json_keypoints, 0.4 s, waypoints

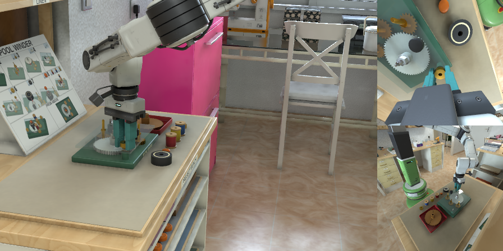R 695 73 73, 0 0 -100, -93 37 0, 25. Base. Camera 281 1294 554, 19 -93 -32, -98 -21 3
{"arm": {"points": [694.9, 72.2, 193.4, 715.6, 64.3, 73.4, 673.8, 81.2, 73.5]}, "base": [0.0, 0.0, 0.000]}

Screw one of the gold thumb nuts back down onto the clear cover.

{"arm": {"points": [695.1, 70.6, 194.4, 697.4, 60.4, 74.4, 692.1, 79.8, 74.4]}, "base": [0.2, -0.1, 0.000]}
